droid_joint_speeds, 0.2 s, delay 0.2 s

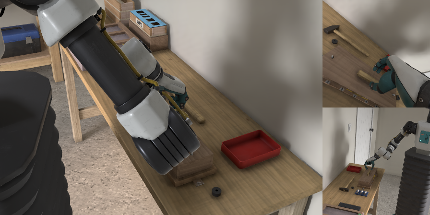R joints -27 36 124 -6 -90 89, 271 -433 925, 0 0 -100, 34 -94 0, 34, tips 15 22 125, 24 71 125, 7 71 125, -10 40 66, -22 39 60. Torso joints 462. Base. Camera -591 -311 1504, 83 -10 -55, -11 -99 1

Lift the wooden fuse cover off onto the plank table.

[0.00, 0.00, 0.00, 0.00, 0.00, 0.00, 0.65, 0.000, 0.000, 0.000, 0.000, 0.000, 0.000, 0.000, 0.000, 0.000, 0.000, 0.000, 0.000, 0.000, 0.000, 0.000, 0.000, 0.000, 0.000, 0.00]
